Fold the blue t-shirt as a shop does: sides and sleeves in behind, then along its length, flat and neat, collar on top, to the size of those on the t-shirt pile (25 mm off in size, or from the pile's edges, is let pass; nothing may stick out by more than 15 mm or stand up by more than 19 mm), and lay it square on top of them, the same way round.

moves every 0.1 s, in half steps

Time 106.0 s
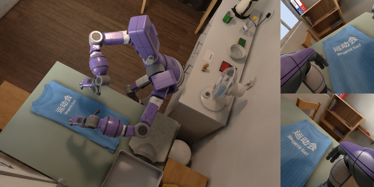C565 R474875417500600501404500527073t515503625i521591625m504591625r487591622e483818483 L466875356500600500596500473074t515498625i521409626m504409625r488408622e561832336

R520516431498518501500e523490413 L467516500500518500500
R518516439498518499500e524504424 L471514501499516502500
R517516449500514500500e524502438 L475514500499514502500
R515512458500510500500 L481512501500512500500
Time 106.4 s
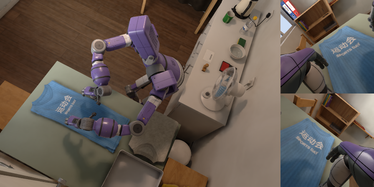C565 R478879403500600501408500540075t515502625i521591625m504592625r487592622e488817467 L459879356500600500592500460074t515498625i521409626m504408625r488408622e554834340

R508506475 L488506499
R502504492500502500500
L500500500
R500498500
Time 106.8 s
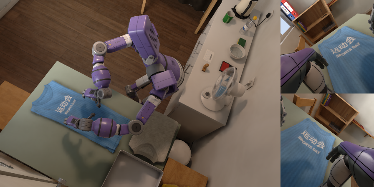C565 R479879401500600501409500541075t515502625i521591625m504592625r487592622e490817463 L458879356500600500591500459074t515498625i521409626m504408625r488408622e552834341

R500500500
R500508500 L500508500
R500516500e499522502 L500516500
R500524500e499534502 L500524500
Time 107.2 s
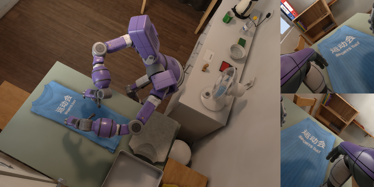C565 R479882401500600501409500541075t515502625i521591625m504592625r487592622e490819463 L458881356500600500591500459074t515498625i521409626m504408625r488408622e553834341

R500530500e500534500 L500530500
R501534498e502536501 L502534501
R502534499e504540501 L502534501499500502500
R502536501499500502500e504538501 L502536501
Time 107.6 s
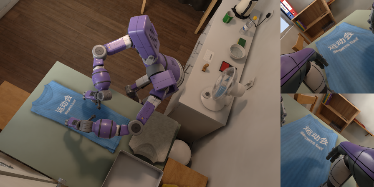C565 R479888401500600501409500541075t515502625i521591625m504592625r487592622e490827463 L458888356499600500591501459074t515498625i521409626m504408625r488408622e553837342

R502538501e506540500 L501538502
R500540500e506540500 L501540502
R500536500e506532500 L500534500
R500534500e507526498 L502536499502500501500
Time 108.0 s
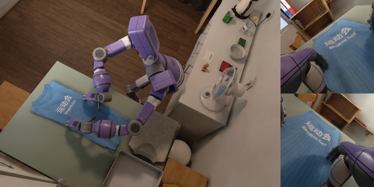C565 R479896401499600501409499541075t515502625i521591625m504592625r487592622e492835463 L459896356499600500591501459074t515498625i521409626m504408625r488408622e553841343

R502530499 L500528500
R502528501 L502526501
R500520500 L500520500
R500512500 L500512500
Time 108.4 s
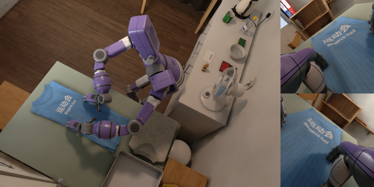C565 R479901401499600500409499541075t515502625i521591625m504592625r487592622e493838463 L458900356499600501591502459075t515498625i521409626m504409625r488408622e553843344

R500508500502500501500 Lt500497500m500501500r500504500
Lt501492500i500503500m500502500r500505500
Lt501488500i500505500m500504500
Lt501489500r500503500
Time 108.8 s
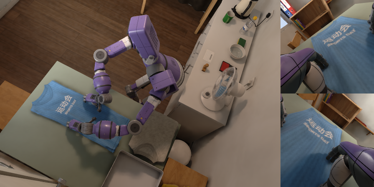C565 R479901401499600501409499541075t515502625i521591625m504592625r487592622e493838462 L459901356499600501591502459069t515495624i521411626m504410625r488412622e553843344

Ri499500500m501500501 Lt500493500r500503500
Lm500504500r500504500
Rt500501499 Lt500497500r500504500
Rm501500500 Lt500498500i500501500
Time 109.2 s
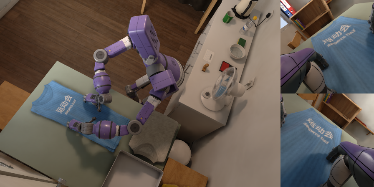C565 R479901401499600501409499541075t515501624i521591625m504592626r487592622e493838462 L459901356499600501591502459067t515494624i521412626m504412625r488417622e553843344

Ri500501500
Lt500498500
Rt501501500
Rt501501501 Lt500499500
hold
Rt500507501i500497500m500497500r500497500 Lt500495500i500502500
R500510500t500506500i500495500m500495500r500495500 Lt501483500i500509500m500506500r500501500
Lt502470497i500516499m500510499
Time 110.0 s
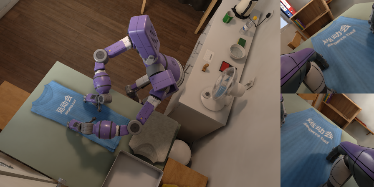C565 R479901400499600501409499541073t515502624i521590625m504591625r487589622e493838462 L459900356499600501591502459059t515490624i521416626m504415625r488418622e553843344

Ri500495500m500495500r500495500 Lt503462493i499521498m500513499r500502500
Rt500507500i500495500m500495500r500495500 L500510500t503465490i499520496m500514497r500506500
Ri500495500r500495500 Lt502475491i500519496m500515498r500511500
Rt501503500i500495500m500495500r500495500 Lt501485494i500516496m500514498r500513500
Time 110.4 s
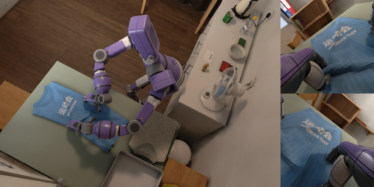C565 R479901400499600501409499541069t514503624i521586625m504589625r487583622e493838462 L458901356498600501591502459007t517454617i521435623m504431623r488426622e553844344

R500508500500500500500i500495500m500495500r500495500 Lt501490497i500514497m500511499r500511500
Ri501495500m500495500r500495500 Lt501489496i500514496m500510498r500509500
Ri501495500m500495500r500495500 Lt501487495i500515496m500510498r500506500
Ri500495500m500495500r500495500 Lt501486494i499516495m500510498r500505500
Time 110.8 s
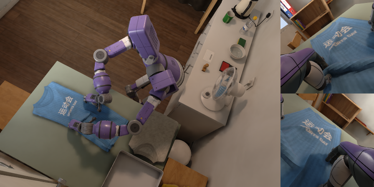C565 R479901400499600501409498541067t514503624i521583625m504586625r487577622e493838462 L458901356498600501591502459003t518455619i521438624m504436624r488436622e553844344

Ri500495500m500495500r500495500 Lt501484493m500510498r500504499
Ri500495500m500495500r500495500 Lt501483492i499517494m501511497r500505499
Ri500495500m500495500r500495500 Li500517494
Ri500495500m500495500r500495500 Lt502482491i500518494m501511496r500504500
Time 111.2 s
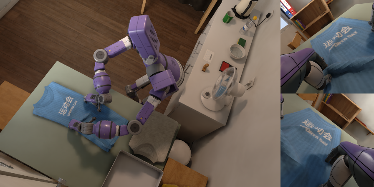C565 R479901400498600501409498541064t514503624i521580625m504583625r487571622e493838462 L458901356498600501591502459002t518455620i521438624m504437625r488440622e553844344

Rt501502501i500495500m500495500r500495500 Lm500511496
Ri500495500m500495500r500495500 Lt501481491i499518493m500512496r500503500
Ri500495500m500495500r500494500 Lt501480490i499518493
Rt501502500i500495500m500495500r500494500 Li499519493r500503499
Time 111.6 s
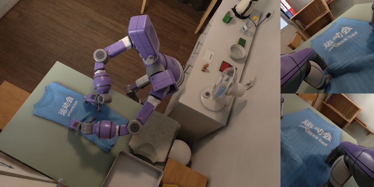C565 R479901401498600501409498541061t514502624i521577625m504580625r487565622e493838462 L458900357498600501591502459002t517455620i520439625m503438625r487442622e553844344

R502510501t501501500i500495500m500495500r500494500 Lt502479490m501512495
Ri500495500m500495500r500494500
Ri500494500m500495500r500494500 Li500519492r500503500
Rm500495500r500494500 Lt502478489i500520492m501513495
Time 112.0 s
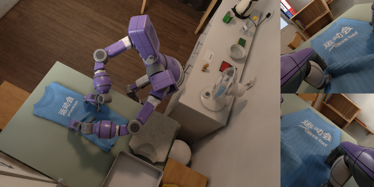C565 R479901401498600501409498541060t514501624i521575626m504577626r487557622e493838463 L458900357498600501591502459002t517455620i520439625m504438625r487443622e553844344

Ri500494500m500495500r500494500
Ri500493500m500494500r500494500
Ri500493499r500494499 Lr500503499
Ri500497499m500494499r500494499
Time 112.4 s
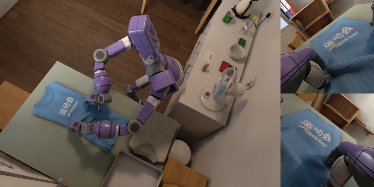C565 R479901401498600501409498542057t515501624i521572626m504574626r487550622e493838463 L458900356498600501591502459002t517456621i520439625m504439626r487443623e553844344

Rm500494499
Rm500494500
hold
Rt500505501m500499500r500509501
Rt501520500i500491498m500495498r500519500
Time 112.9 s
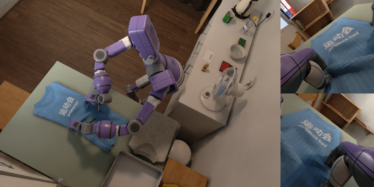C565 R479901401498600501409498541055t515501624i521571625m504572626r487549621e493838463 L458900356498600501591502459002t517456621i520439625m504439626r487444623e553844344

Rt502534497i499484496m500491497
Rt503541493i499481494m501489496
Rt503538491i499482495m501486497r501499500 Li500521492
Rt503528491i500485496m500487498r501491500
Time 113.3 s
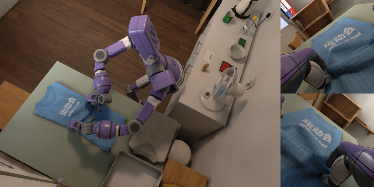C565 R479901401499600500409499541008t516535621i520555621m505562622r487565621e493838463 L458900356498600501591503459001t517455621i519439625m504439626r487444622e553844344

Ri500486497m500488499r500489500
Rt502518493i499485495m500489498r500490500 Lt502477488
Rt502520491i499483494m501489497r500492500
Rt502523491i499482494m501488497r500492500
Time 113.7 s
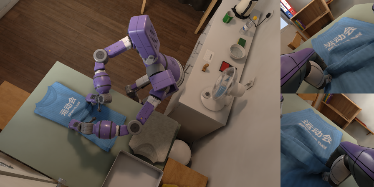C565 R479901401498600500409498541003t515535622i517552623m504553623r487553622e493838463 L458900356498600501591502459001t517456621i519439625m504439626r487444622e553843344

Rt503524490i502481493
Rt504526489i502480492m500489496
Rt503528488i499479491m500488495 Lm501513494
Rt503529487
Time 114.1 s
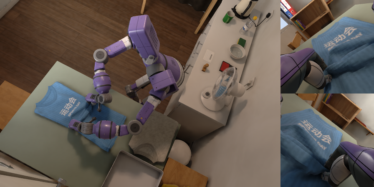C565 R479901401498600501409498542002t516532623i520549625m506550624r487548622e493838463 L458900357498600501591502459001t517456621i519439625m504439626r487444622e553843344

Rt503531487i498479490m499488495
hold
Ri497479489
Rt503533486m500487494
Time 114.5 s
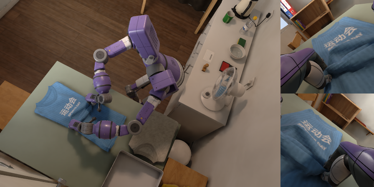C565 R479901401498600500409498542002t516531623i521548625m505549625r487547622e493838463 L458900356498600501591502459001t517456621i519439625m505439626r487444622e553843344

hold
R504502499t503534485m501488494 L503504497498500499500
R504492499 L503492497
R502478499502500501500t503535485 L503480497500500500500
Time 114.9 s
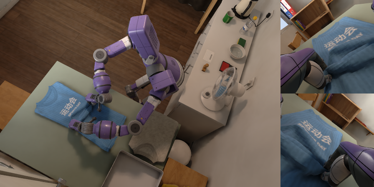C565 R479900401499600501409499541002t516531624i521548625m504548626r487547622e493837463 L459900356498600501591502458001t517456621i519439626m505440626r487444622e554843343

R502466499501500502500 L501468498r501502499
R502460501501500502500 L500460500501500502500t502476488i501521491m500512495
R499456502501500502500 L500454500
R500450500501500502500 L500452500501500502500e509474488
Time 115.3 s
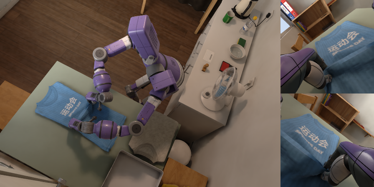C565 R479892401497600502409496541002t516532624i521549625m504548626r487547622e492833463 L459892356497600501591504458001t517456621i519439626m505440626r488445622e555840342

R500450500501500502500 L500450500501500502500i501522491m500513494r500502500
R500450500501500502500 L501448498501500502500t502476487
R500446500501500502500 L500444500503500503500
R502446501501500502500 L500448500503500503500t500475487r500502499
